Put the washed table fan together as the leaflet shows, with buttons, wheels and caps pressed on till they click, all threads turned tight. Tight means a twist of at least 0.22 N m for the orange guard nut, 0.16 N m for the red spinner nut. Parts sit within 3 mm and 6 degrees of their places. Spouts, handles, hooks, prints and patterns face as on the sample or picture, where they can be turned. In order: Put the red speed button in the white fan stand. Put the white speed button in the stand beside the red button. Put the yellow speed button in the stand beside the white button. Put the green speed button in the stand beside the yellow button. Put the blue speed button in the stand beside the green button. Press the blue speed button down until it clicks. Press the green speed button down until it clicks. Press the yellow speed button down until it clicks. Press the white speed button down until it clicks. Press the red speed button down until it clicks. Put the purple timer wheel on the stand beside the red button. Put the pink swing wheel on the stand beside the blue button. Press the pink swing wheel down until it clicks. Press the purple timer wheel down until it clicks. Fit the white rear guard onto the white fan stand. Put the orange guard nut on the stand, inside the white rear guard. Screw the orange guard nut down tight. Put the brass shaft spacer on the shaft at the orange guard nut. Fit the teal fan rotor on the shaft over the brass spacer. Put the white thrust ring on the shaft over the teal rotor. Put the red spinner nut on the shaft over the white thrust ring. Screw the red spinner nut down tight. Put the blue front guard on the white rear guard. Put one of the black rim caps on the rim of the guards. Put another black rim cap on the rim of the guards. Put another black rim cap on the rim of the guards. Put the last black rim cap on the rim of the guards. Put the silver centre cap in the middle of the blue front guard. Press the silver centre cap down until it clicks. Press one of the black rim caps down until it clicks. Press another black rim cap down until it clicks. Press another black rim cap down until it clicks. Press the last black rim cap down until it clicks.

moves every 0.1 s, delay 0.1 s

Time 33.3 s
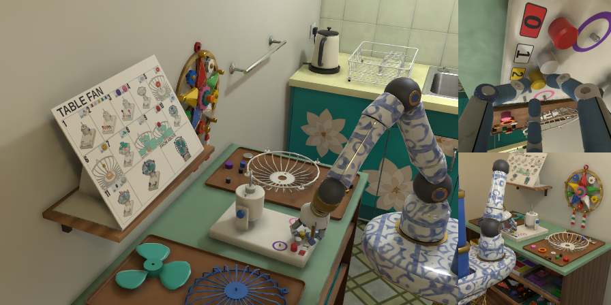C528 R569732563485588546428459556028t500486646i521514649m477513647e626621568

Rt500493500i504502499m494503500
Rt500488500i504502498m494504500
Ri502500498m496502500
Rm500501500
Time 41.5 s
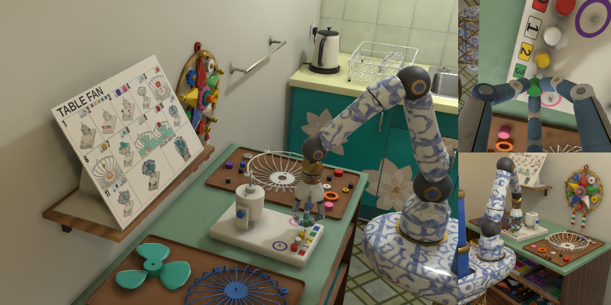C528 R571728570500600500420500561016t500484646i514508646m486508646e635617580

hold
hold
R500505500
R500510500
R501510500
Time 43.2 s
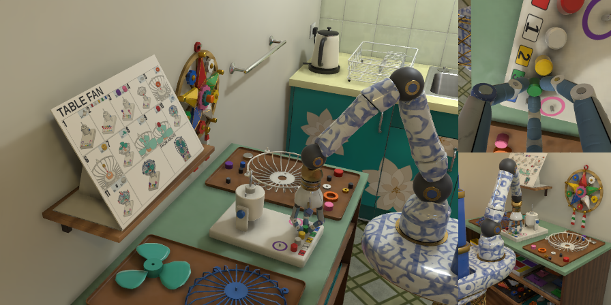C528 R571733570500600500420500560019t500483646i515508646m485508647e632618582

Rt500498499i502501499m498501499
Rt500494500i505503500m495503500
Rt500494501i506504501m495503501
Rm496503501
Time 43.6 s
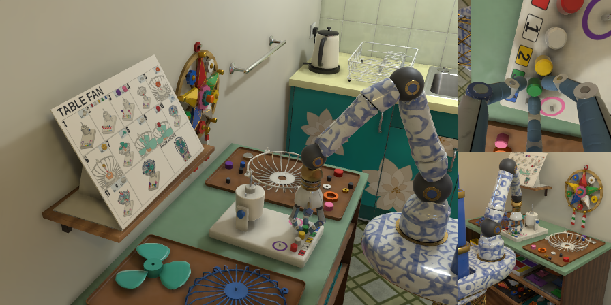C528 R571733570500600500420500560027t500478646i518510646m482510646e632618582

hold
Rt500499500m498501500
Rt500499500
R500498500
R500490500
R500481501
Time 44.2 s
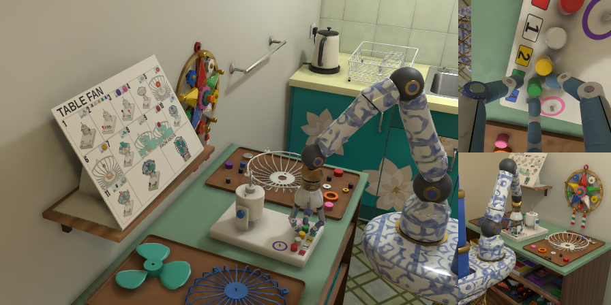C528 R571733570500600500420500560034t500475646i522512647m478512647e632618582

R497473510501498500500
R492469522501494501500
R486473537501491502500
R482480549502489502500
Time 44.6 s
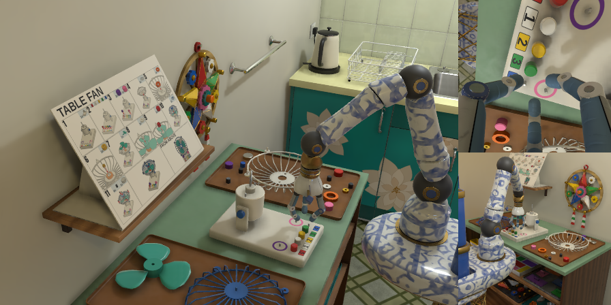C528 R569723574499600501418499557035t500475646i522512647m478512647e638616582

R479487556503487502500
R479492557504485503500
R479495557505485503500
R479497558505484503500
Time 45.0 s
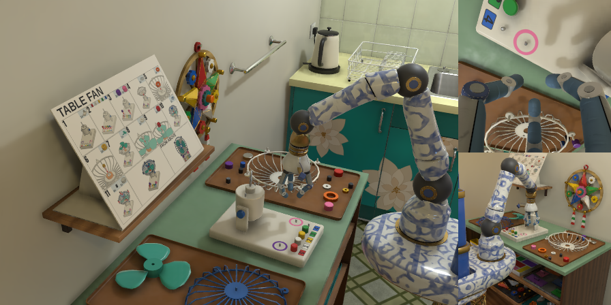C528 R560716596495600503409495541035t500475646i522512647m478513647e636617588

R479499558505483503500
R479500558505483503500
R479501558506483503500
R479502558506483503500
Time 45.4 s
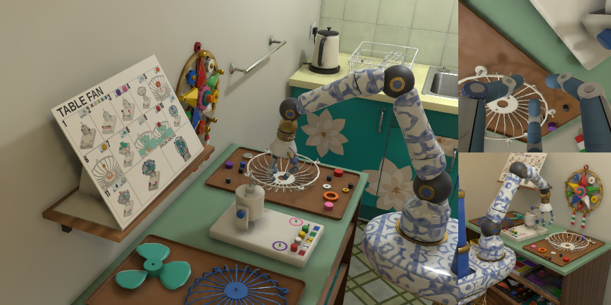C528 R550715621490599507402489517035t500475646i522512647m478513647e630622598

R479502557506484503500
R479503557506484503500
R478505557506484502500
R478506557507485502500
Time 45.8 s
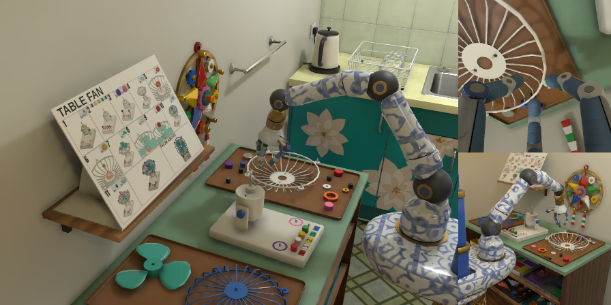C528 R541716646484598512402485491035t500475646i522512647m478513647e623631610

R478508557507486502500
R478511556506487502500
R478517550505488502500
R479523543505490502500
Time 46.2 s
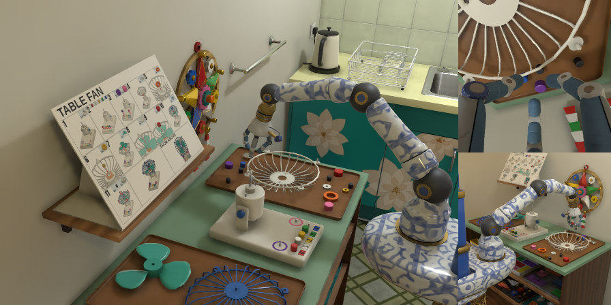C528 R531719670479597515406485470035t500475646i522512647m478513647e615647623

R484524528504494501500
R490522513503497501500
R495513503
hold
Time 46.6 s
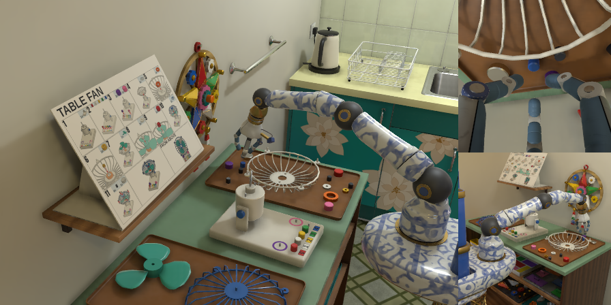C528 R524728683477596517410485459035t500475646i522512647m478513647e607664628

hold
R499500500
hold
hold
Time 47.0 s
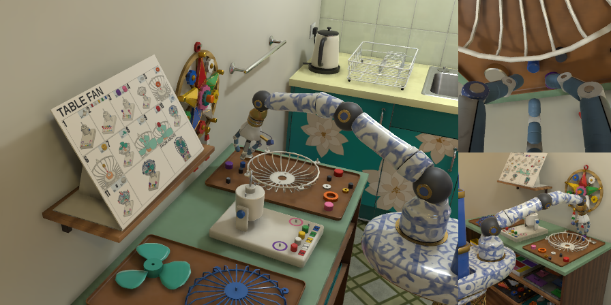C528 R524729683476595518410485459035t500475646i522512647m478513647e607664628

R499506501500499500500
R499513503500498500500
R498517504500498500500
R497517504
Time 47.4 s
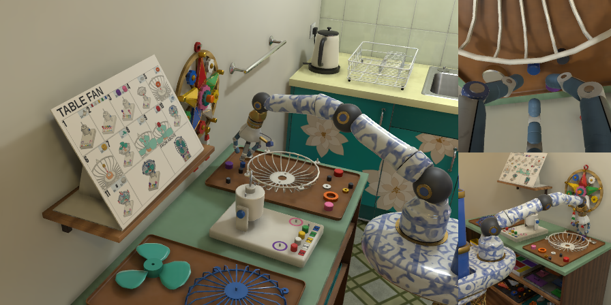C528 R523732684476595518411485458035t500475646i522512647m478513647e607666629

R496514503500499500500
R497512502
R498507501500500500500
hold
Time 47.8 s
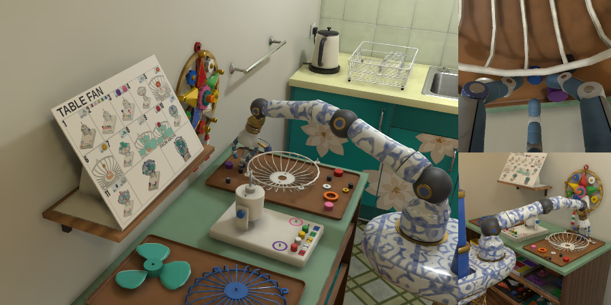C528 R522739685476596517411485456035t500475646i522512647m478513647e605672630

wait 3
Rt500502501i498499501
hold
hold
Rt500502500
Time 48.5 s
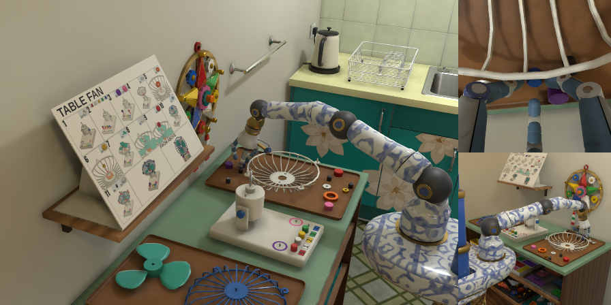C528 R522739685476596517411485457033t500476647i521512647m478513647e604673630

Ri498499500
Rt500502500
Rt500502500
Ri498499500
Rt500502500
hold
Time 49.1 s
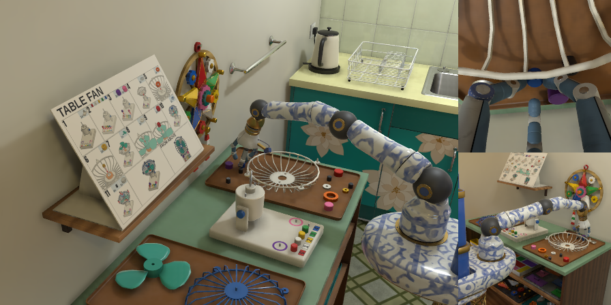C528 R522739685476596517411485457029t500479647i518511648m478513647e604673630

Rt500502500
Rt500502500i499499500
R501498500t500503500
R502490499
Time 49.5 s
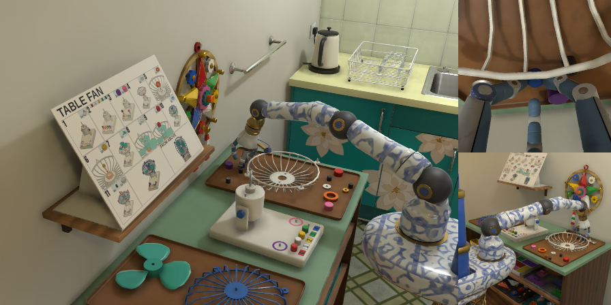C528 R522739685476596517411485457028t500481648i518511648m478513647e604673630

R502479498
R502467494500502500500t500503500
R502460488500505500500
R502459472500512500500
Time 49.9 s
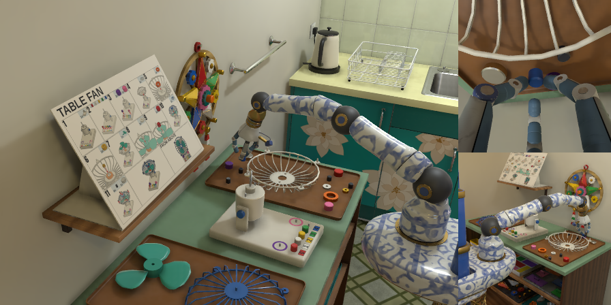C528 R523729684476595518410485459027t500482648i518511648m478513647e606668629

R503463456500519500500e512450474
R508474445500524501500
R514484440501527501500
R519490439501529500500
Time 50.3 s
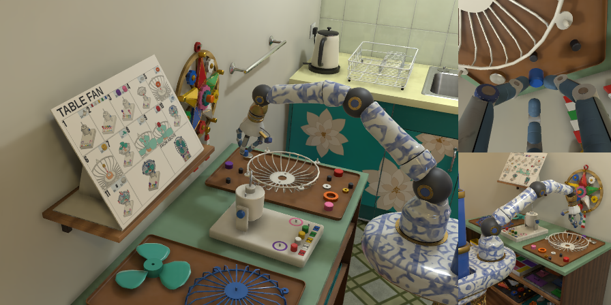C528 R526716665481595525402484486027t500483648i518512648m478512647e610648618

R522493440500530500500
R524496441500531500500
R526497441499531499500
R527497441499530499500
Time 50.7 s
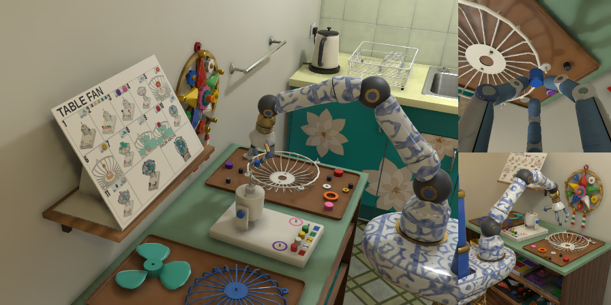C528 R537713639493594532406482530027t500483648i518512648m478512647e616632600

R529498443499528499500
R530498444499525499500
R531499444498522499500
R532501444498514499500
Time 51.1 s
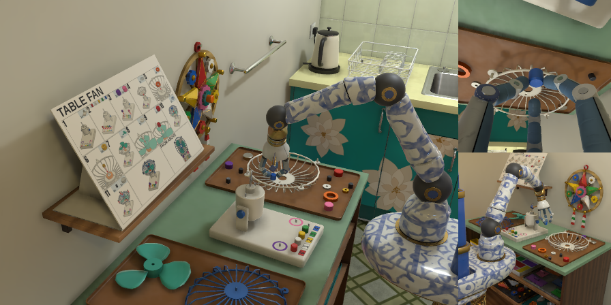C528 R550712615505595532425483564027t500483648i518512648m478512647e621624587

R533503445498507499500
R534506446
R535509447498501500500
R531517453
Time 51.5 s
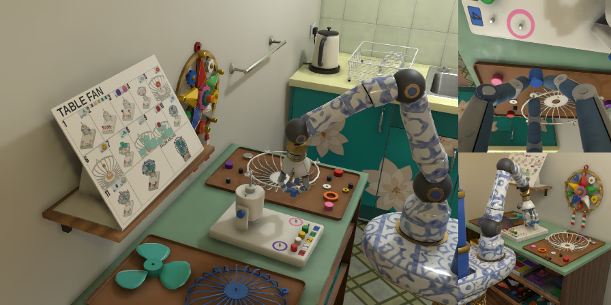C528 R566714593508595530432484571027t500483648i518512648m478512647e632618578

R526525461498500499500
R515527476
R506522491
R501513498
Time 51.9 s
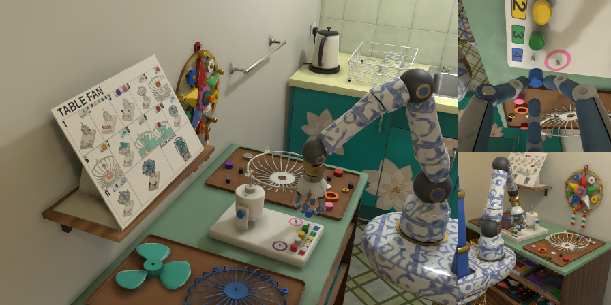C528 R575724579508595529432485571027t500483648i518512648m478512647e636616574

hold
R500500500
hold
R500501500
R501505499
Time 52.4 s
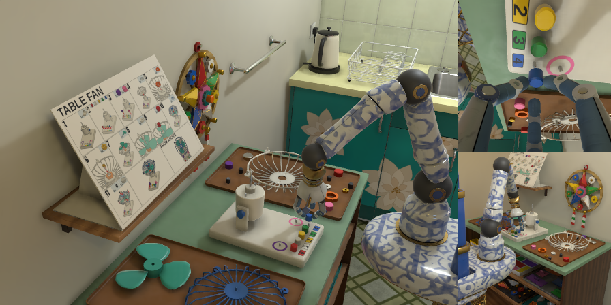C528 R575726579509596528432485572027t500483648i518512648m478512647e634617574

R501509499
R501509499
R501508499
R500507500
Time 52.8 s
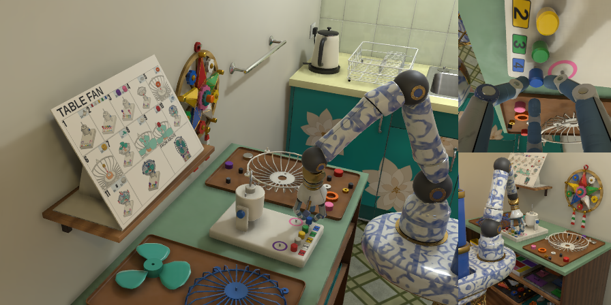C528 R576729579509596528432485572027t500483648i518512648m478512647e632618574

R500506500
R500504500
hold
hold
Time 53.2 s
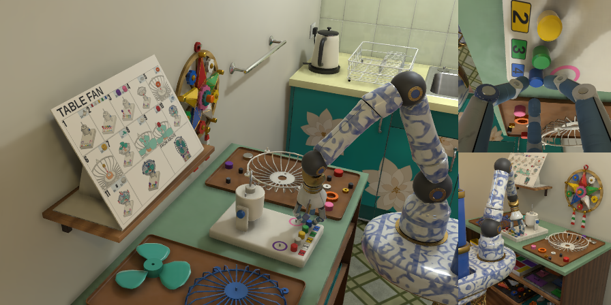C528 R576732579509596528432485572027t500483648i518512648m478512647e631618574

hold
Ri499499500
Rt500501500i499500500
Rt500499500i501500500m499501500
Rt500498500i502501500m498501500
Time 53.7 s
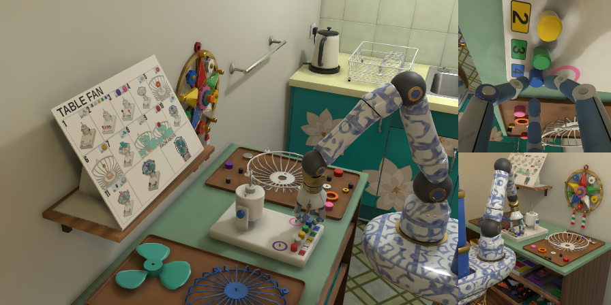C528 R576732579509596528432485572027t500483649i518512649m478513647e631618574

Rt500497500i503501500m497502500
Rt500497500i503501500m497502500
Rt500490499i505502499m494503500
Rt500493498i503501498m496502500
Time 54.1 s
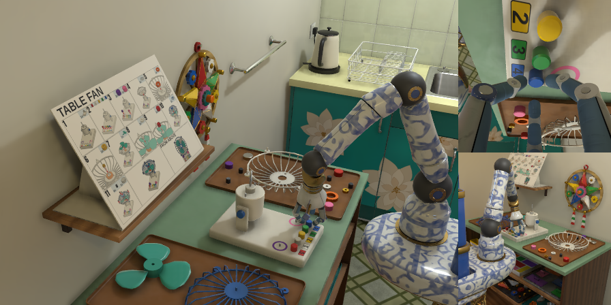C528 R576732579509596528432485572034t500479649i521513649m475514647e631618574

Rm499501500
Rt500500499i500499499m502499500
Rm503498500
Rm504498500
Rm504498500
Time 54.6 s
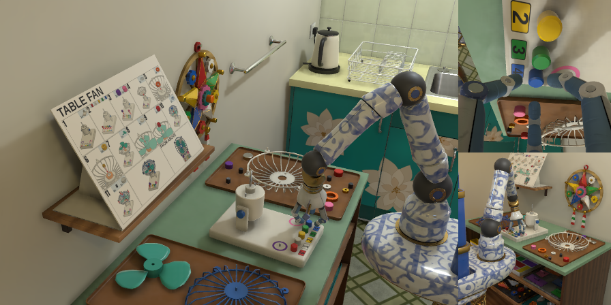C528 R576732579509596528432485572040t500473647i523514647m473515647e631618574

Ri499500500
hold
R500496500
R500491499
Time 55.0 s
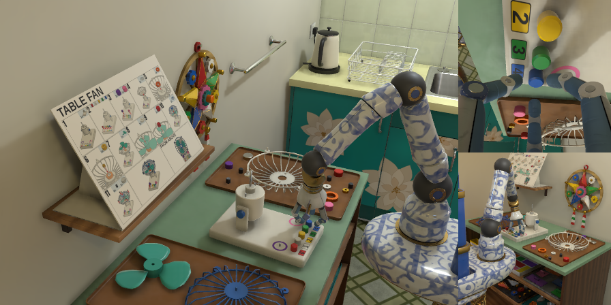C528 R576732579509596528432485572037t500474647i523513647m477513647e631618574

R500488498
R499488498
R499490499
hold
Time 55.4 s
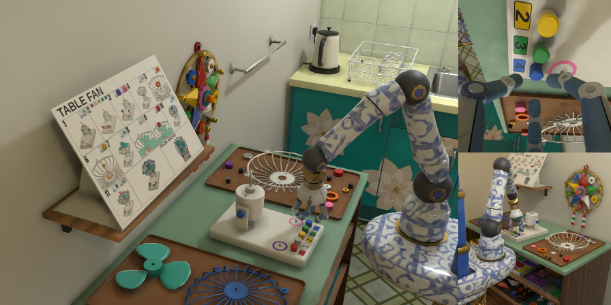C528 R576727578508596528432485572037t500474647i523513647m477513647e633617574

hold
hold
Rt500517499i489493500m511494500
hold
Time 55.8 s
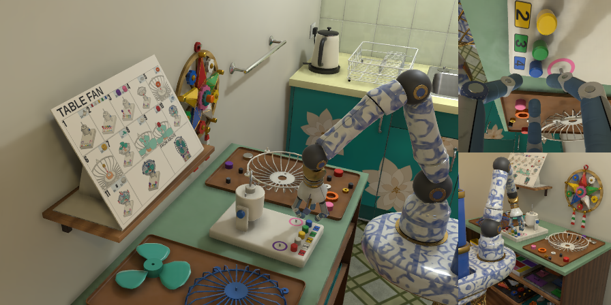C528 R576726578509596528432485572036t500474647i522513647m478513647e634617574

Rt500518498i488493499m512493499
Ri488493497m512493497
hold
hold
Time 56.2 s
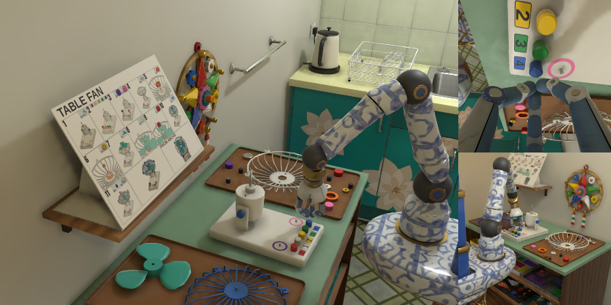C528 R576726578509596528432485572001t500494645i508505646m492505646e634617574

hold
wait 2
R494490496498499501500
R490479494495500502500
R491468501490500503500
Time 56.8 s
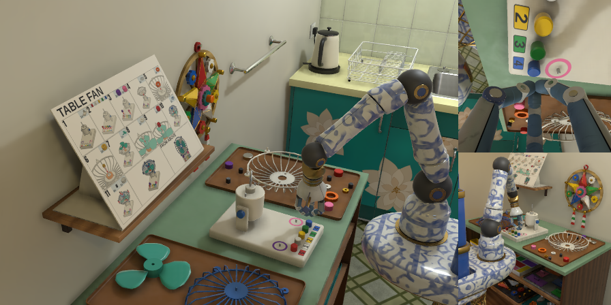C528 R574723577508596526431486571000t500493646i507504646m493504646e634617574

R496466510486500504500
R505494509485500505500
R510526503486500505500
R507535498491500503500
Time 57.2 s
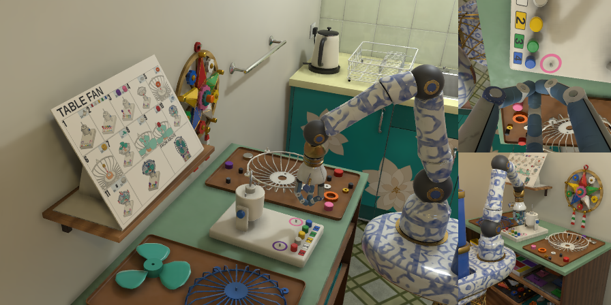C528 R574717578502600507432496573000t500493646i507504646m493504646e643614576

R503527497495500502500
R501514497
hold
hold
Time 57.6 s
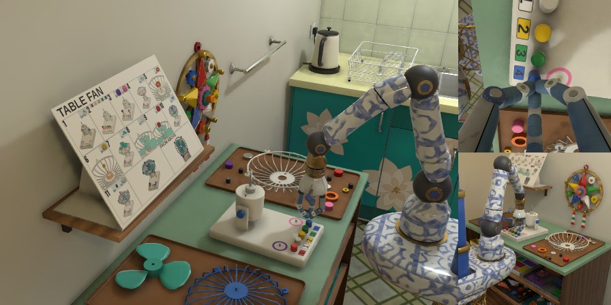C528 R575727577500600500432500573000t500493646i507504646m493504646e640615578

hold
R500508500
R500517500
R500519500
R500515500i496498498m504498498
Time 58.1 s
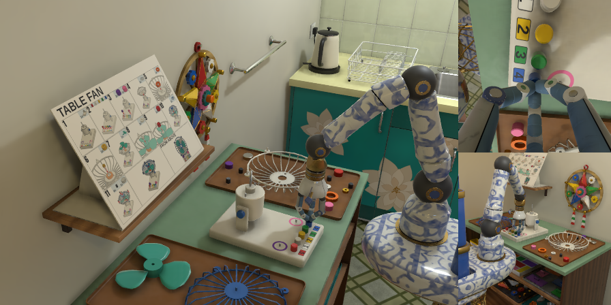C528 R575730577500600500432500573000t500493646i507504646m493504646e638616579

R500515500t500504499i493497497m507497497
R500515500t500505499i491495496m511495496
Rt500507498i488493494m514493494
Rt500508498i486492493m514492494
R500514501t500509497i485491492m515492493
R500505501t500510496i484490491m516491492
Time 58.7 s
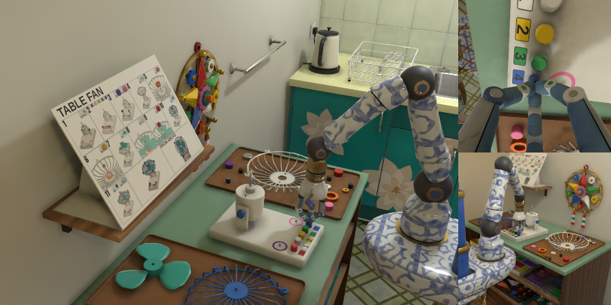C528 R575731577499600500432499573000t500494645i506504646m494504646e637616579

R499497498
R493494487t500501499i498499498m502499498
R488494477t500502498
R490503481
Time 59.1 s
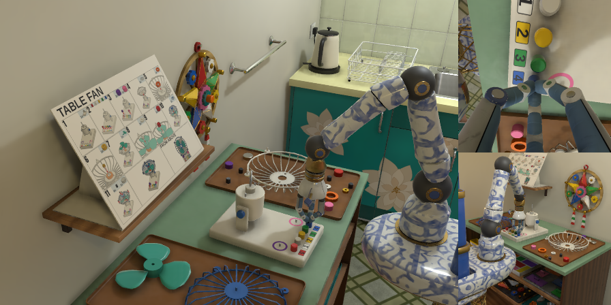C528 R574729575500600500432500573000t500493647i506504647m494504647e637616578

R495511491
R499514497m503498498e489504505
R499515499t500503498i496497498m506496497
R499516500t500504498i494495497m509494495
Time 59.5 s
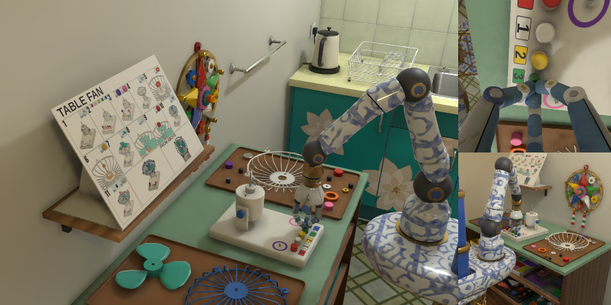C528 R571731570499600500432499573000t500494645i507505646m492505646e634617578

Rt500506497i491493495m512492493
Rt500508497i488491494m515490491
Rt500509497i486490493m515490492
R499513499t500511496
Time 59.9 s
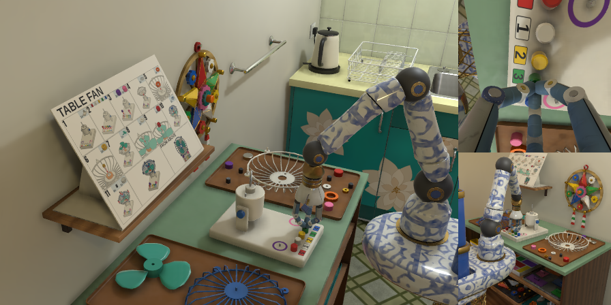C528 R571731570499600500432499573000t500494645i506504645m492505645e634617578

R499505499
R498497497
R493494486t500501499i498499498m506496496
R488495476
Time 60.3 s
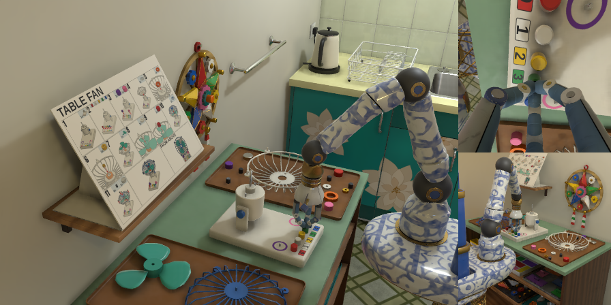C528 R571730569500600500432500573000t500494646i506503647m494504646e634617578

R490503481t500502498m504498497
R495511491m503498498
R499514498i497498498
R500516499t500503499i496497498m504498498
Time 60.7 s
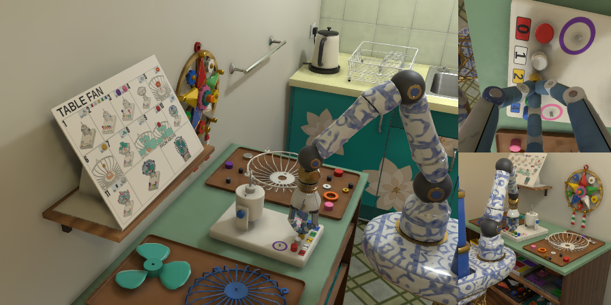C528 R568730562500600500432500573000t500494645i506504645m493504645e631618576

R500516500t500505498i494495497m507496497
Rt500506498i492493496m510494496
Rt500508498i490491495m512492495
Rt500509498i488489493m514491494
R499514500t500510497i487487492m514491493
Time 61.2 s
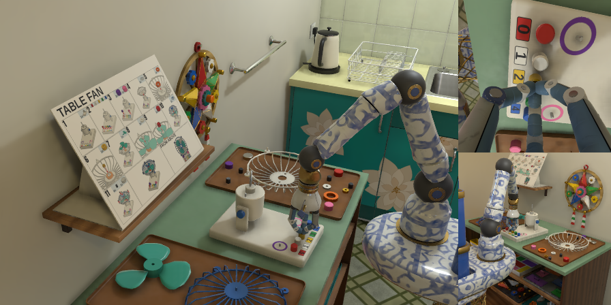C528 R568731562499600500432499573000t500494645i506505645m494504645e630618576

R499506500t500511496i487487491m515489491
R498497498
R493495487t500501498i498498498m502498498
R488495477
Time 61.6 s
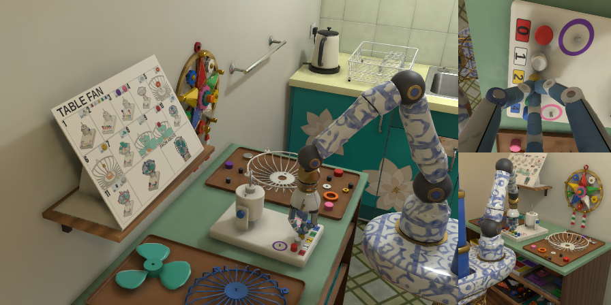C528 R567730561500600500432500573000t500494647i506503647m494503647e631619576

R490503481
R495511491
R499514498
R499515499i496498498m506498497
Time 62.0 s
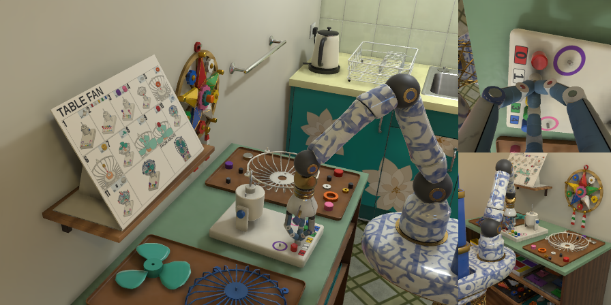C528 R564731555500600500432500573000t500492646i507503645m493503645e627620574

R499516499t500505498i494497497m509497496
Rt500507497i492496496m512496495
R500515500t500510496i490494495m514495494
Rt500513495i488493495m516495494
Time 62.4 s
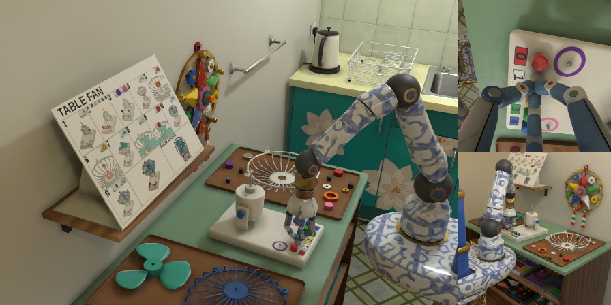C528 R564731554499600500432499573000t500493646i506504645m494503644e626620574

R499513501t500515494i487491494
R499505501t500517492
R498497498
R492494487t500502498i498498498m502498498
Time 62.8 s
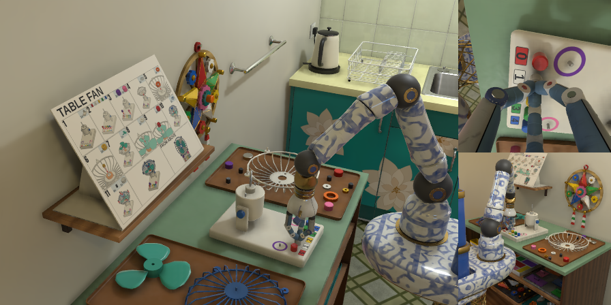C528 R564730554500600500432500573000t500494647i506504646m494504646e627620574

R488495478m502497497
R490504482t500501498
R495511491
R499514497
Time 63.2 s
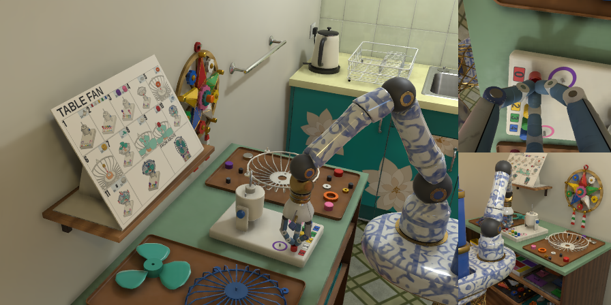C528 R560730547500600500432500573000t500493646i506504646m493504646e624622572

R500516499t500504498i496497498m506496497
R500516499t500505498i495494497m510494495
Rt500506497i493491495m514491492
Rt500508497i491489494m515489492
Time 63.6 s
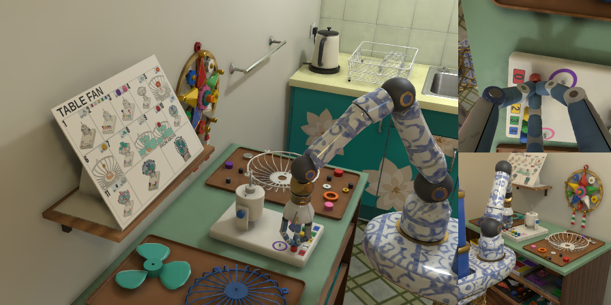C528 R560731547499600500432499573000t500494645i506505645m492505646e623622571

R499516499t500509497i490487493
R499514499t500507497i492492495m511491494
R499504499t500502499i498498498m504497498
R499491502500500500500t500498500i501502500m499500500
